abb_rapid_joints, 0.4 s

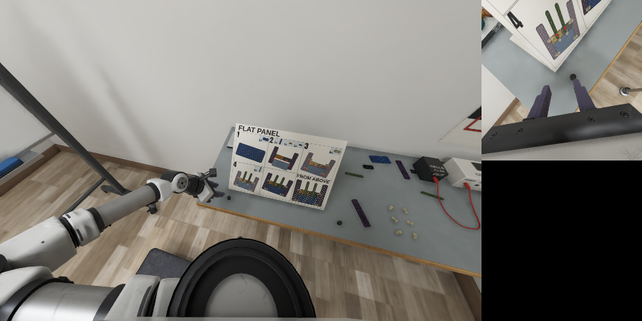R joints -94 96 116 127 79 33 37, 615 95 70, 35 -49 -80, -83 -56 -1, 42. Torso joints 678. Base. Camera 247 0 686, 65 0 -76, 0 -100 0
MoveAbsJ [-93.6,96.1,115.6,127.2,78.8,32.9,36.6], vmax, fine, tool0;
g_MoveTo 41.7;
Set_torso [677.8];
Set_base [0.0,0.0,0.0];

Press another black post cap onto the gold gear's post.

MoveAbsJ [-89.2,96.1,123.5,131.0,98.8,24.4,15.2], vmax, fine, tool0;
Set_base [0.2,0.0,0.0];
